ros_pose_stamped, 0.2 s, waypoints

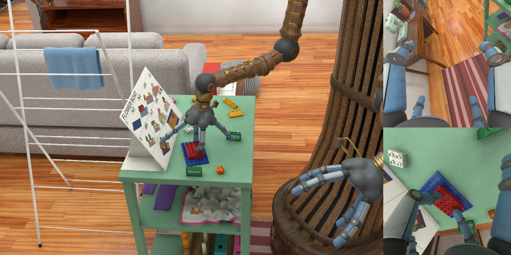R 618 -212 813, 17 -4 -99, 28 96 0, 49, tips 0 -33 179, 145 0 158, 0 35 179, -146 0 157. L 590 492 1041, 71 -27 -65, -29 -95 8, 195, tips 0 110 179, 110 0 179, 0 -110 179, -110 0 179. Base. Camera 1195 1073 1869, -33 -75 -57, -90 44 -7
right_pose: {position: {x: 0.6176, y: -0.2116, z: 0.8134}, orientation: {x: 0.142, y: 0.986, z: -0.010, w: 0.086}}
right_gripper: {position: 0.0488}
right_thumb: {thumb_x: 0.0000, thumb_y: -0.0331, thumb_z: 0.1790}
right_index: {index_x: 0.1454, index_y: 0.0000, index_z: 0.1577}
right_middle: {middle_x: 0.0000, middle_y: 0.0353, middle_z: 0.1787}
right_ring: {ring_x: -0.1464, ring_y: 0.0000, ring_z: 0.1572}
left_pose: {position: {x: 0.5898, y: 0.4917, z: 1.0409}, orientation: {x: 0.901, y: -0.117, z: 0.406, w: 0.095}}
left_gripper: {position: 0.1954}
left_thumb: {thumb_x: 0.0000, thumb_y: 0.1097, thumb_z: 0.1788}
left_index: {index_x: 0.1098, index_y: 0.0000, index_z: 0.1788}
left_middle: {middle_x: 0.0000, middle_y: -0.1098, middle_z: 0.1788}
left_ring: {ring_x: -0.1098, ring_y: 0.0000, ring_z: 0.1788}
base: {forward: 0.0000, left: 0.0000, turn_left: 0.000}

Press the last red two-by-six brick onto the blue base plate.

right_gripper: {position: 0.0466}
right_thumb: {thumb_x: 0.0000, thumb_y: -0.0319, thumb_z: 0.1790}
right_index: {index_x: 0.1459, index_y: 0.0000, index_z: 0.1572}
right_middle: {middle_x: 0.0000, middle_y: 0.0343, middle_z: 0.1786}
right_ring: {ring_x: -0.1454, ring_y: 0.0000, ring_z: 0.1572}
